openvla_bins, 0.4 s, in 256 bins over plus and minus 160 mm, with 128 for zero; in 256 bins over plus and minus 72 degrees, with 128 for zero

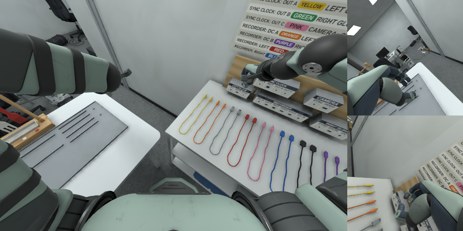R 299 -143 504, 2 43 90, 8 -90 42, 7, tips 15 25 90, 15 53 92, 6 36 62, -8 34 56. L -287 -99 492, -11 35 93, 84 54 -10, 23, tips 12 -22 104, 20 -57 106, 5 -57 105, -8 -34 55. Base. Head 0 55. Camera 618, 0 -57 -82

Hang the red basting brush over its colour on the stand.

128 128 128 128 128 128 22 128 128 128 128 128 128 128 128 128 128 128 128 171 97 109 115 144 148 73 128 128 128 128 128 128 128 128 128 128 128 128 128 128 128 128 128
